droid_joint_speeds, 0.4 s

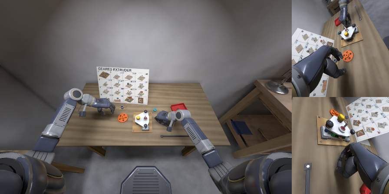R joints 58 22 -79 82 47 -57 -44, 459 -110 9, 0 0 -100, 58 81 0, 4, tips 18 33 107, 18 59 108, 6 44 64, -10 41 58, -22 41 53. L joints 64 46 -70 80 76 -81 -65, 477 259 128, 0 0 -100, -35 94 0, 35, tips 15 -22 124, 24 -72 125, 6 -72 125, -10 -40 66, -21 -39 59. Torso joints 717. Base. Head 0 50. Camera 110 1 733, 64 0 -77, 0 -100 0

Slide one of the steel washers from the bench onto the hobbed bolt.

[-0.14, 0.15, 0.03, 0.31, -0.06, -0.22, 0.40, 1.00, 0.000, 0.000, 0.000, 0.000, 0.000, 0.000, 0.000, 0.000, 0.000, 0.000, 0.000, 0.000, 0.000, 0.000, 0.000, 0.00, 0.00, 0.00, 0.00, 0.00, 0.00, 0.00, 0.64, 0.000, 0.000, 0.000, 0.000, 0.000, 0.000, 0.000, 0.000, 0.000, 0.000, 0.000, 0.000, 0.000, 0.000, 0.000, -0.001, 0.000, 0.000, 0.000, 0.00, 0.00]
